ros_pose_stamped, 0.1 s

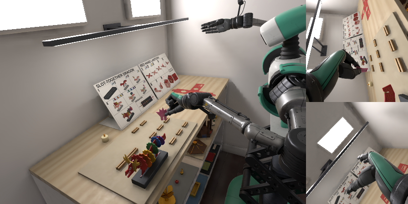R 469 -229 492, 82 56 -14, 56 -83 -2, 96, tips 15 -12 123, 21 106 124, 4 106 125, -13 107 122, -28 104 102. L 497 294 169, 73 21 -65, -39 91 -14, 0, tips 15 -40 124, 16 -54 126, 6 -45 65, -10 -43 57, -22 -41 52. Base. Camera 155 942 580, 49 -76 -43, -86 -50 -10
right_pose: {position: {x: 0.4686, y: -0.2285, z: 0.4921}, orientation: {x: -0.723, y: -0.215, z: -0.625, w: 0.202}}
right_gripper: {position: 0.0960}
right_thumb: {thumb_x: 0.0150, thumb_y: -0.0120, thumb_z: 0.1231}
right_index: {index_x: 0.0211, index_y: 0.1056, index_z: 0.1242}
right_middle: {middle_x: 0.0040, middle_y: 0.1063, middle_z: 0.1253}
right_ring: {ring_x: -0.0125, ring_y: 0.1067, ring_z: 0.1216}
right_little: {little_x: -0.0281, little_y: 0.1044, little_z: 0.1022}
left_pose: {position: {x: 0.4969, y: 0.2938, z: 0.1687}, orientation: {x: -0.211, y: 0.883, z: 0.018, w: 0.418}}
left_gripper: {position: 0.0000}
left_thumb: {thumb_x: 0.0146, thumb_y: -0.0402, thumb_z: 0.1245}
left_index: {index_x: 0.0163, index_y: -0.0535, index_z: 0.1258}
left_middle: {middle_x: 0.0064, middle_y: -0.0449, middle_z: 0.0646}
left_ring: {ring_x: -0.0100, ring_y: -0.0426, ring_z: 0.0573}
left_little: {little_x: -0.0217, little_y: -0.0407, little_z: 0.0522}
base: {forward: 0.0000, left: 0.0000, turn_left: 0.000}

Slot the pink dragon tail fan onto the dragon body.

right_pose: {position: {x: 0.4688, y: -0.2291, z: 0.4918}, orientation: {x: -0.723, y: -0.214, z: -0.625, w: 0.202}}
left_pose: {position: {x: 0.4794, y: 0.3212, z: 0.1673}, orientation: {x: -0.138, y: 0.900, z: -0.017, w: 0.412}}
left_thumb: {thumb_x: 0.0156, thumb_y: -0.0488, thumb_z: 0.1218}
left_index: {index_x: 0.0172, index_y: -0.0450, index_z: 0.1229}
left_middle: {middle_x: 0.0064, middle_y: -0.0450, middle_z: 0.0646}
left_ring: {ring_x: -0.0101, ring_y: -0.0428, ring_z: 0.0571}
left_little: {little_x: -0.0214, little_y: -0.0407, little_z: 0.0522}
base: {forward: 0.0000, left: 0.0001, turn_left: 0.000}
